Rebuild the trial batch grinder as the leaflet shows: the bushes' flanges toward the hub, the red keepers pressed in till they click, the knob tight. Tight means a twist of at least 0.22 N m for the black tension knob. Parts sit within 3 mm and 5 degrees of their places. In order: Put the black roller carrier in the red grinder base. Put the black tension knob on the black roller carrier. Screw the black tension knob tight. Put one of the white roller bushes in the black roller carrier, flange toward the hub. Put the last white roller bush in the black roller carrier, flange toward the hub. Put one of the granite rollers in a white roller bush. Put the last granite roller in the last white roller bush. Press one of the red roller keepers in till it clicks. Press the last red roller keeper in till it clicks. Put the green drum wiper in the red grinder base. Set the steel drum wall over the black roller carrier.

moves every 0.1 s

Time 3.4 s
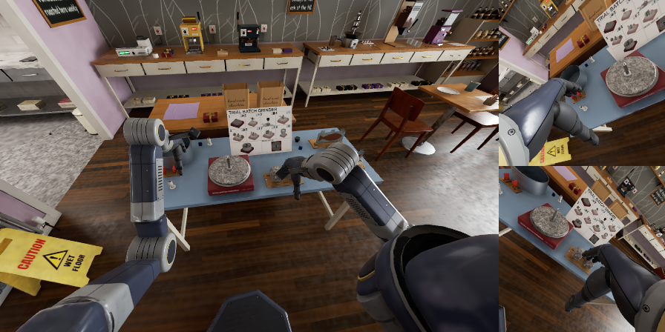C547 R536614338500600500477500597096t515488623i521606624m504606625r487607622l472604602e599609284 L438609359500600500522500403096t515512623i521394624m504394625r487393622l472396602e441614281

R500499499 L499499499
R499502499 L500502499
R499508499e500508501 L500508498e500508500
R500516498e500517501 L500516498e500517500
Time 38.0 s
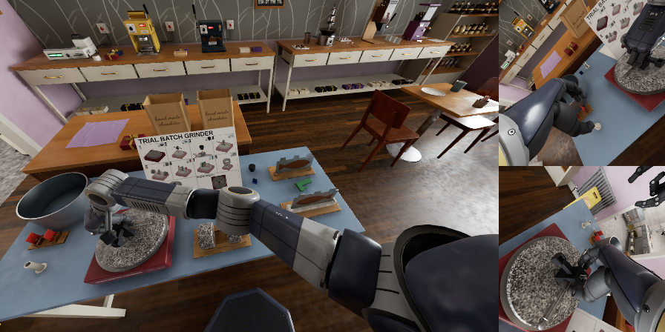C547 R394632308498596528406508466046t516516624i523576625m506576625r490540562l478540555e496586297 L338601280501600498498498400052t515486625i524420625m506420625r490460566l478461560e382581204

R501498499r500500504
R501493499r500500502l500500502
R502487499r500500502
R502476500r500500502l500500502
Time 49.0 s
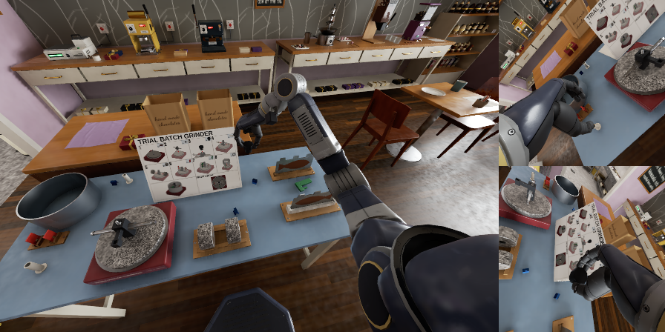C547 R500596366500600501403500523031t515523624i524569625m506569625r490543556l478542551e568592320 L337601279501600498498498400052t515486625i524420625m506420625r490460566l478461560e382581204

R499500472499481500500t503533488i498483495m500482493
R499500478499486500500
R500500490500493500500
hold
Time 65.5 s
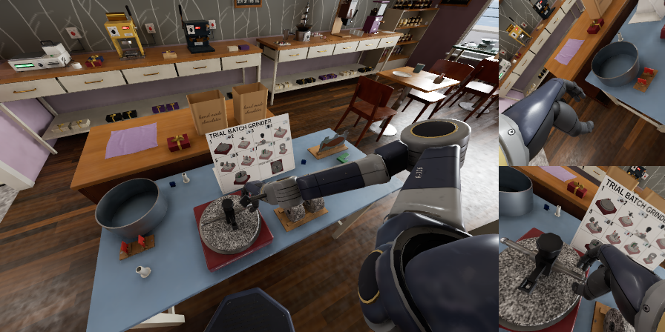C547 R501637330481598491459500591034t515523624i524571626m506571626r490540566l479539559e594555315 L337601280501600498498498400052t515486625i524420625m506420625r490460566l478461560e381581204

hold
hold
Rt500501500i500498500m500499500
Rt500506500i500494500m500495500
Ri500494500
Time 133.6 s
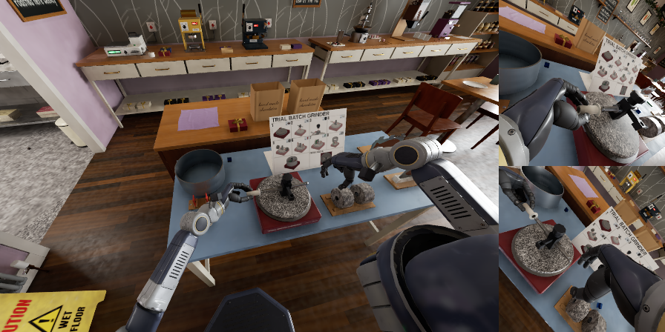C547 R574613341500600500446500584050t515514624i524579625m506579625r490540566l478539559e622582253 L501639343588543521524500403013t515468625i524440625m506440626r490457558l478459553e435634234

L514499502
L518499503
L523499504
L527499505
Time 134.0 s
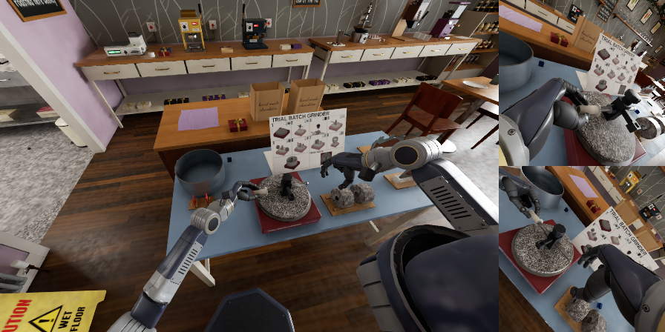C547 R574613341500600500446500584050t515514624i524579625m506579625r490540566l478539559e622582253 L510639345587544522524500403013t515468625i524440625m506440626r490457558l478459553e434633240

L525499505
L520499503
L512499501t502493498m500504498
L504499500
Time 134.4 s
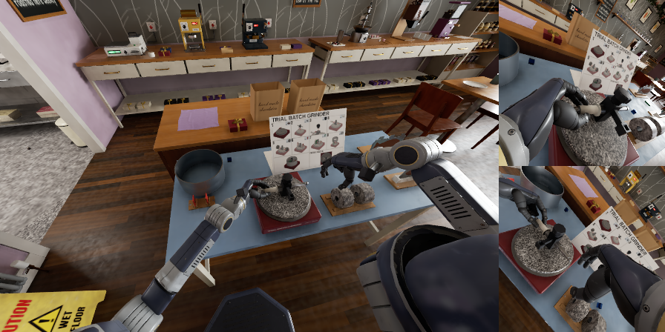C547 R574613341500600500446500584050t515514624i524579625m506579625r490540566l478539559e622582253 L519639347587544522524500403013t515468625i524440625m506440626r490457558l478459553e436632247

L500499499
Lm500503499r500501501
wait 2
Lt500496499i500501499m500502499
Lt500501500i500501500m500501500r500499499
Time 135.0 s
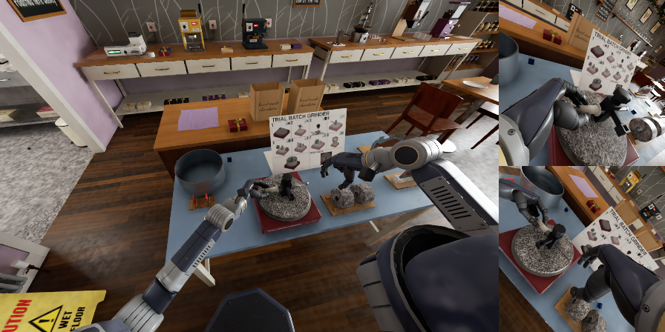C547 R574613341500600500446500584050t515514624i524579625m506579625r490540566l478539559e622582253 L519639347587544522524500403014t515468625i524440625m506440625r490458559l478459553e436632247

Lt500502500i500499500m500499500
Lt500503500i500497500m500497500
Lt500503500i500496500m500496500
Lt500507500i500492500m500491500r500500502l500500502
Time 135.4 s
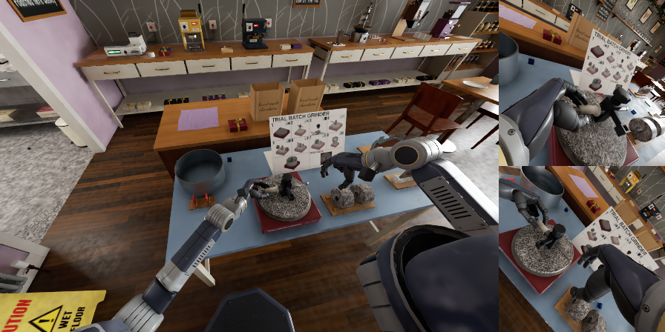C547 R574613341500600500446500584050t515514624i524579625m506579625r490540566l478539559e622582253 L519639347587544522524500403020t515472625i524437625m506437626r490457558l478459553e436632247

Lt500507500i500491500m500491500r500502503l501502503
Lr500501503l501502503
Ll501501503
Lr500500502
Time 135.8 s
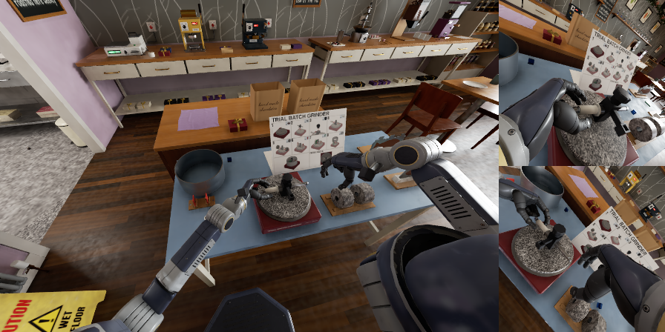C547 R574613341500600500446500584050t515514624i524579625m506579625r490540566l478539559e622582253 L519639347587544522524500403035t515478625i524428625m506428626r490459562l479461557e436632247

Ll500500502
Lr500500502l500500502
L498497499r500500502
L495493498l500500502
R495499498 L489486496r500500502l500500501
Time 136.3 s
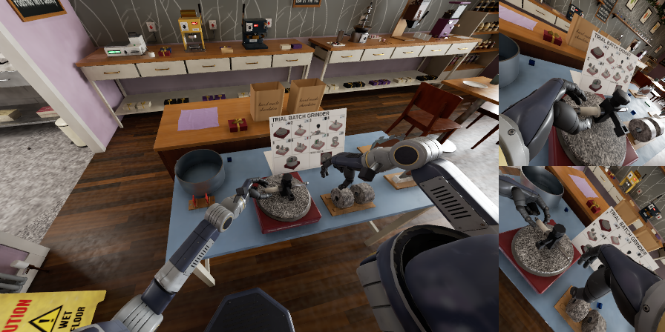C547 R574613341500600500446500584050t515514624i524579625m506579625r490540566l478539559e622582253 L518637347587544522524500403036t515479625i524428625m506428626r490459564l479461559e436632247

R488499497501501498500 L482479494500500501500r500501501
R475499496502503496500t500501500m500499500 L474473492499501504500i500499500m500499500r500501501e489499497
R461499494503504495500 L466470489498503507500
R451499493504504494500i500499500 L461470487498504510500t500501500i500499500m500499500
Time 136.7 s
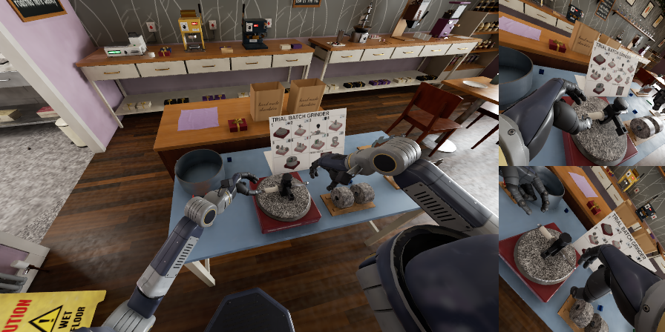C547 R561613339506600503450500586049t515515625i524579625m506579625r490540566l478539559e622581258 L505625343584551519522500402037t515479625i524427625m506427626r490460566l479461560e432632245

R447499492504504494500 L460472485498505512500
R446499492503505494500e492490558 L458474484498505513500t500502500i500499500m500499500
R447500493503505495500 L456478483498505513500
R446499493503504495500t500501500m500499500 L454483483498504513500i500499500m500499500e475490505
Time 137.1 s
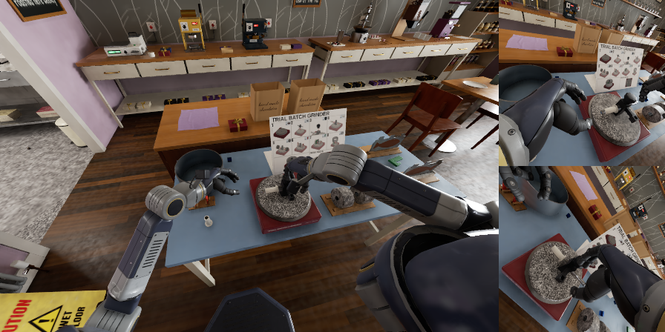C547 R538613336515599508455500590049t515515625i524578625m506578625r490540566l478539559e618578282 L486615336574566512516501401039t515480625i524426625m506426626r490460566l479461560e424629246

R446499492502504495500 L453488482498504512500e475490500
R446499492502504495500t500503500i499498500m500499500 L452492482498505511500t500501500i500499500m500499500
R446499492502503496500t500501500i500499500 L452496481499504511500
R445500492502503496500i500499500e430494553 L452498481499504511500t500501500i500499500m500499500
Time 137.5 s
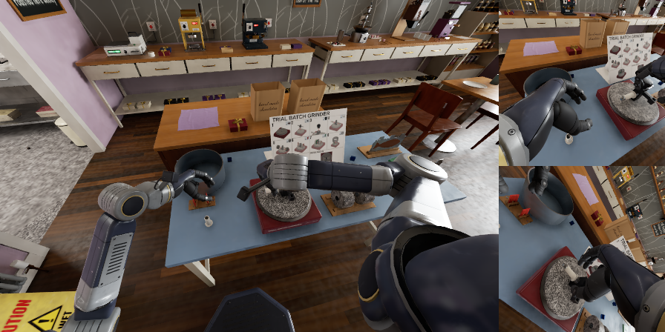C547 R515613333523597510460500592046t515517625i524577625m506577625r490540566l478539559e595575312 L466613327562578507510501401041t515481625i524425625m506425626r490460566l479461560e416626243

R446500492502503495500e426489544 L452498481499504511500
R446500492502503495500e428477535 L452498482499504510500t500501500i500499500m500499500
R446500492502503496500e430465525 L452499482499503510500
R447500492502502496500m500499500e430459515 L452499482499503510500t500501500i500499500m500499500
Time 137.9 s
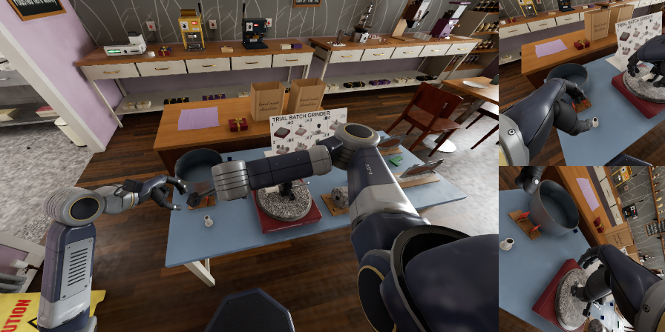C547 R492613330530595511465500594046t515517625i524577625m506577625r490540566l478539559e563565328 L444613319549587503505501400043t515482625i524424625m506424626r490460566l479461560e410624237

R447501491502502496500e430463504 L453498481499504509500
R449507492502503496500t500501500i500499500e433476496 L454499481500503509500t500501500i500499500m500499500
R452517493501503496500e439499491 L454499482500503509500
R458527494501503496500t500503500i500499500m500499500e448515489 L454499482499503510500t500502500i500499500m500499500
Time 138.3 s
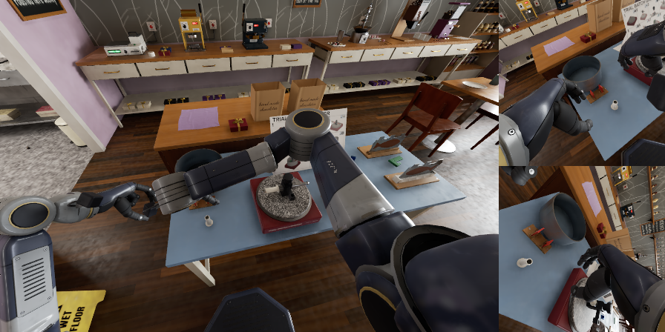C547 R470619328538592511470501595044t515517625i524576625m506576625r490540566l478539559e533556327 L423613311537593501500501400045t515483625i524423625m506423626r490460566l479461560e405621230

R466537496502503496500t500501500e456520486 L454499482500503510500
R474544496502503496500 L456499482500504511500i500498500m500499499
R479547497501503496500 L457499482500505514500
R482548497501502496500 L459498483501505516500t501501500m500498500e488490486
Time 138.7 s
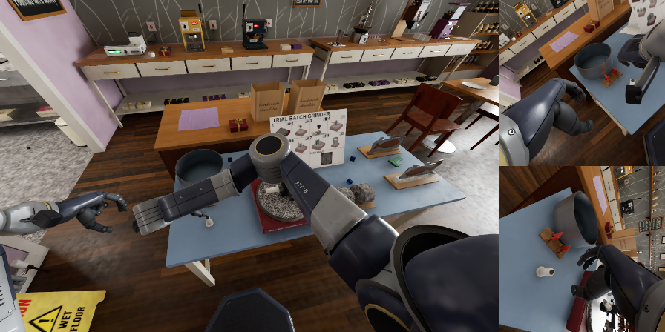C547 R458638326545589511475501597043t515518625i524576625m506576625r490540566l478539559e515567319 L402613303519598499493500400047t514484625i524422625m506422625r490460566l479461560e401617224

R484547497502502496500 L463498484502505516500e490491486
R486539497501502498500 L471499487501504514500t500501500
R491527498501501499500 L481499491501503510500t500501500
R496515500e491506491 L490499495500502506500
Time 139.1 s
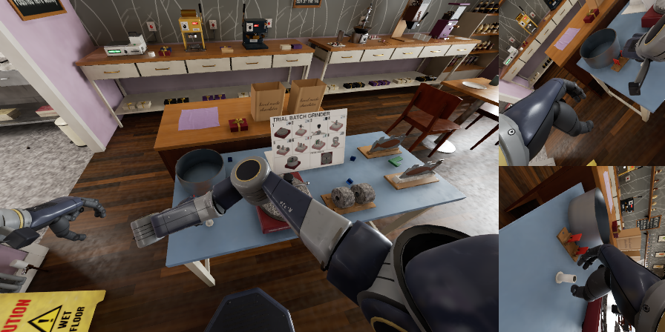C547 R453653326549586511477500597043t515518625i524576625m506576625r490540566l478539559e506577311 L390613298501600500488501401049t515485625i524421625m506421625r490460566l479461560e399614219

R500506500500500500500
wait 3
R501499499
hold
R502499499 L503499499
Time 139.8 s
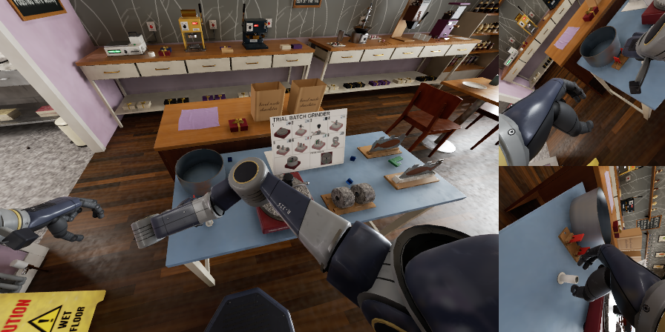C547 R453654326549586511478500597043t515518625i524576625m506576625r490540566l478539559e504577310 L389613298500600500488500401049t515485625i524421625m506421625r490460566l479461560e398614219

hold
hold
L502499499
hold
hold
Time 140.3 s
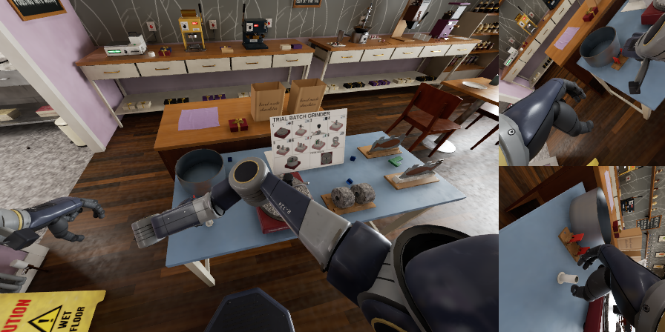C547 R453654326549586511478500597043t515518625i524576625m506576625r490540566l478539559e505577310 L389613298500600500488500401049t515485625i524421625m506421625r490460566l479461560e398614219

R504503500
R508508500
R510512501
R510514502
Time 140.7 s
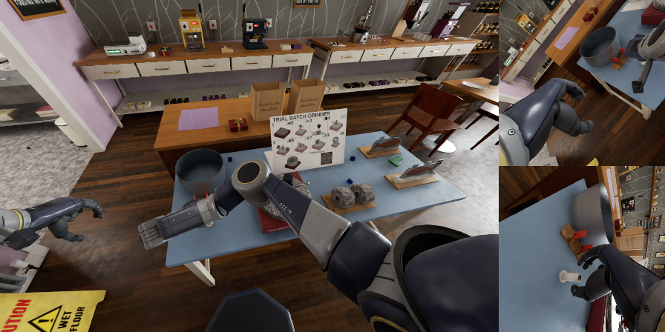C547 R456658326549586511477500597043t515518625i524576625m506576625r490540566l478539559e506579311 L389613298500600500488500401049t515485625i524421625m506421625r490460566l479461560e398614219

R510513501
R508510500
R504505500
hold
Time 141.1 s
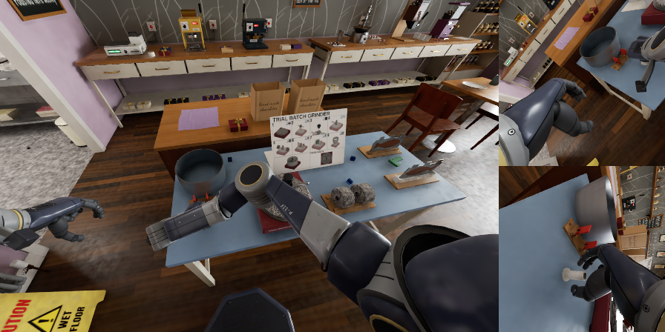C547 R458662327549586511478500597043t515518625i524576625m506576625r490540566l478539559e508582311 L389613298500600500488500401049t515485625i524421625m506421625r490460566l479461560e398614219

hold
Rt500503500i500497500m500497500
Rt500505500i500495500m500495500
Ri500495500m500495500
Rt500505500i500495500m500495500
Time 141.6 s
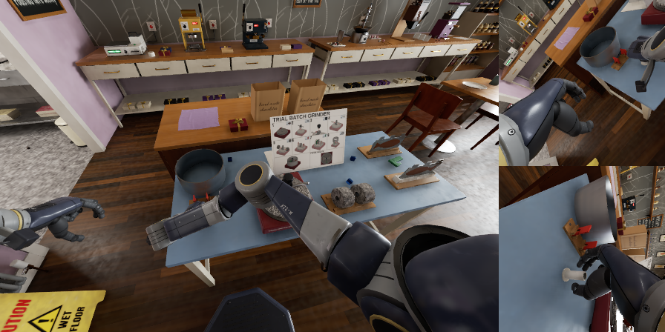C547 R458662327549586511478500597033t516523625i524571625m506571625r490540566l478539559e508582311 L389613298500600500488500401049t515485625i524421625m506421625r490460566l479461560e398614219

Rt500505500i500495500m500495500
Rt499505500i500495500m500495500
Rt499505500i500495500m500495500
Rt500505500i500495500m500495500
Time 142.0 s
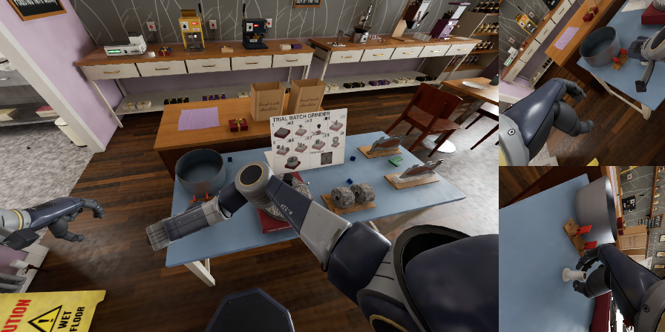C547 R458661327549586511478500597021t515529625i524564625m506564625r490540566l478539559e508582311 L389613298500600500488500401049t515485625i524421625m506421625r490460566l479461560e398614219

Rt500505500i500495500m500495500
Rt500505500i500495500m500495500
Rt500501500i500499500m500495500
Rt501505498i499498499m500499499
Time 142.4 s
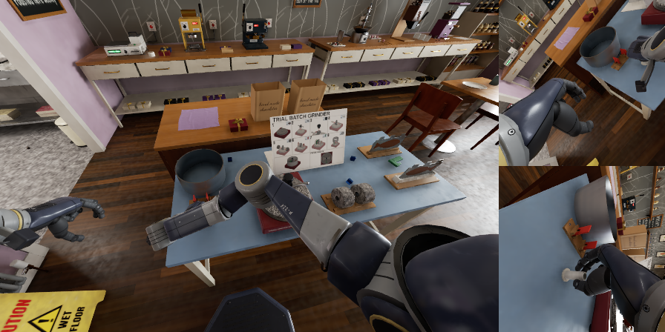C547 R458661327549586511478500597016t515530625i524561626m506560626r490540566l478539559e508582311 L389613298500600500488500401049t515485625i524421625m506421625r490460566l479461560e398614219

Rt501510497i499497499m500498498r500500497l500500498
Rt501508498m500499499l501500497
Rm500498499r500500497
Rt500505499m500497499r500500497l501501498
Rr500500497l500500498
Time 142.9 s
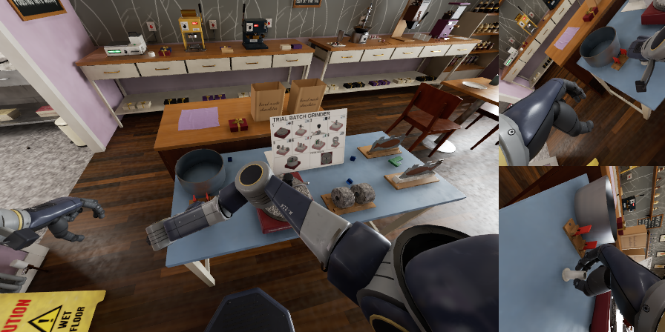C547 R458661327549586511478500597015t515532624i524562626m506561625r490540561l479540556e508582311 L389613298500600500488500401049t515485625i524421625m506421625r490460566l479461560e398614219

Rt500506498l500500498
Rr500501498l500500498
Rt500507498l500501498
R501495499r500501498
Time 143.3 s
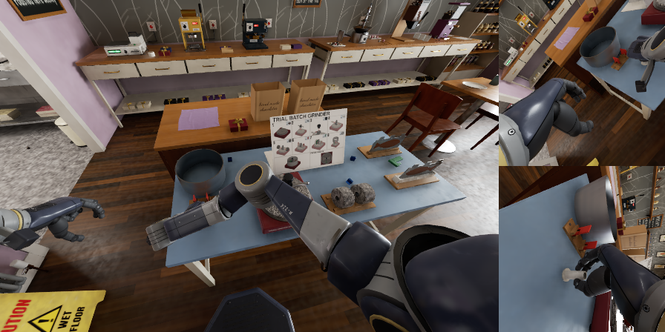C547 R458661327549586511478500597014t515532624i524562626m506561625r490541559l479540553e508582311 L389613298500600500488500401049t515485625i524421625m506421625r490460566l479461560e398614219

R502488499i499496498l500501499
R503476500500500501500r499501498l500501499
R504463501500500502500m500497498e508478512
R505454501499500502500e511472514
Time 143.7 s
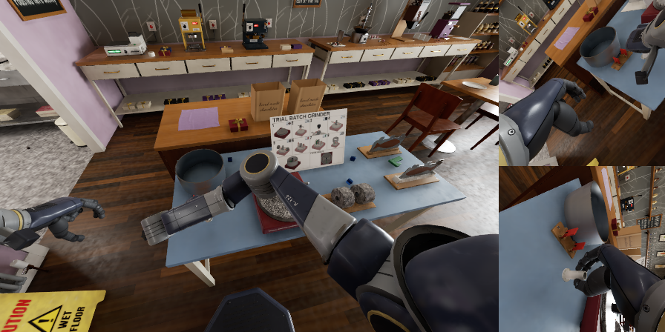C547 R459649327547587511477500597014t515532624i523561625m506561625r490542557l478541552e510576315 L389613298500600500488500401049t515485625i524421625m506421625r490460566l479461560e398614219

R507450501499500502500t500508498m500496498r500501499l500500499e513470514
R508448501499500503500
R508447501500500503500
R508448501500500502500
